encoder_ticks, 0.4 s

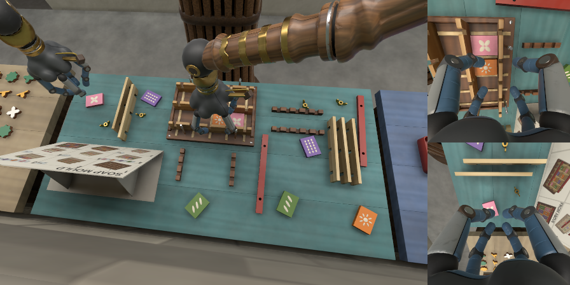R joints 90 90 -116 131 72 -70 89, 427 -448 987, 1 0 -100, 71 -70 0, 30, tips 0 -25 178, 25 0 179, 0 25 179, -25 0 179. L joints 21 92 -125 121 69 -67 -29, 488 51 928, 7 11 -99, 70 70 13, 89, tips 0 54 179, 54 0 179, 0 -55 179, -54 0 179. Torso joints 462. Base. Camera 804 115 1604, -32 -9 -94, -11 99 -6
3069,3075,724,3541,2865,1253,3063,30,0,-25,178,25,0,179,0,25,179,-25,0,179,2290,3092,628,3424,2832,1289,1713,89,0,54,179,54,0,179,0,-55,179,-54,0,179,462,0,0,2048

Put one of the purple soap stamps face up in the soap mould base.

3069,3075,724,3541,2865,1253,3064,30,0,-25,178,25,0,178,0,25,178,-25,0,179,2303,3101,637,3437,2839,1288,1713,72,0,43,179,43,0,179,0,-44,179,-42,0,179,462,0,0,2048
